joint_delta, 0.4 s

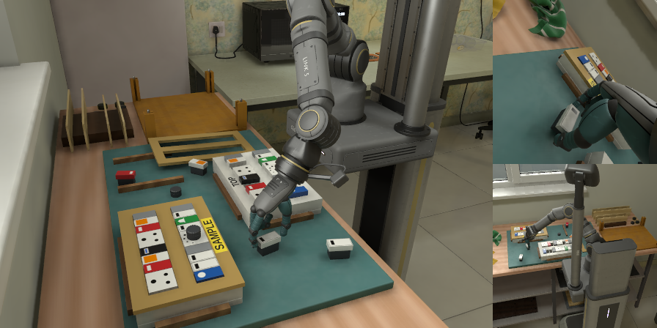R joints -28 46 31 93 -82 42 98, 432 385 851, 0 0 -100, 98 19 0, 33, tips 12 7 105, 13 71 105, 5 36 62. Torso joints 536. Base. Camera 681 949 1321, -30 -83 -46, -94 34 0

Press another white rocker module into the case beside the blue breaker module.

R500500500500500499500490t500507500i500492500m500500500 B500500500
